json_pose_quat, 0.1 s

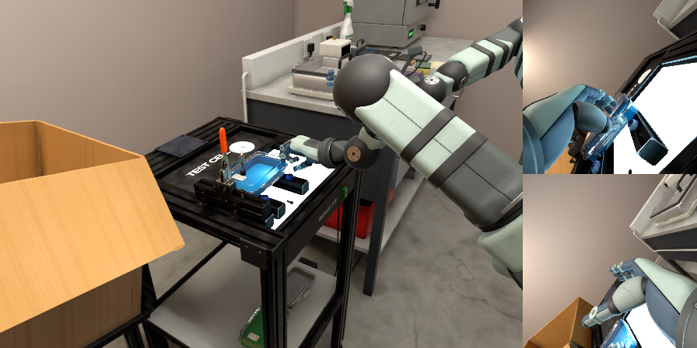R 518 -173 1096, 71 68 17, 71 -68 -19, 81, tips 13 -10 103, 18 89 104, 3 90 105, -11 90 102. L 565 -32 915, 57 -4 -82, -82 10 -57, 20, tips 19 -26 105, 20 -60 106, 5 -57 106, -8 -33 56. Camera 170 656 1350, 50 -71 -50, -83 -56 -4
{"right": {"position": [0.518, -0.173, 1.096], "rotation": [0.354, -0.617, -0.182, -0.679], "gripper": 0.081, "thumb": [0.013, -0.010, 0.103], "index": [0.018, 0.089, 0.104], "middle": [0.003, 0.090, 0.105], "ring": [-0.011, 0.090, 0.102]}, "left": {"position": [0.565, -0.032, 0.915], "rotation": [0.209, -0.636, 0.711, -0.214], "gripper": 0.020, "thumb": [0.019, -0.026, 0.105], "index": [0.020, -0.060, 0.106], "middle": [0.005, -0.057, 0.106], "ring": [-0.008, -0.033, 0.056]}}

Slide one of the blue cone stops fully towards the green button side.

{"right": {"position": [0.518, -0.174, 1.097], "rotation": [0.354, -0.617, -0.183, -0.679]}, "left": {"position": [0.565, -0.031, 0.915], "gripper": 0.033, "thumb": [0.057, -0.067, 0.078], "index": [0.022, -0.112, 0.090], "middle": [0.005, -0.114, 0.097], "ring": [-0.013, -0.076, 0.097]}}
